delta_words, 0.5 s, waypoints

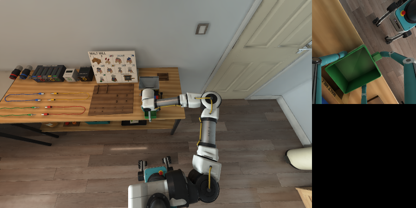R -50 943 402, 1 100 -2, -86 0 -52, 109, tips 0 -62 199, 51 30 200, -53 31 199. Base. Camera 978, 0 88 47, 100 0 0

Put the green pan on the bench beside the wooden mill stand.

R down 2 away 32 tipaway 1 ccw 1 close 15t500518500i479487499m523483499 B500500500
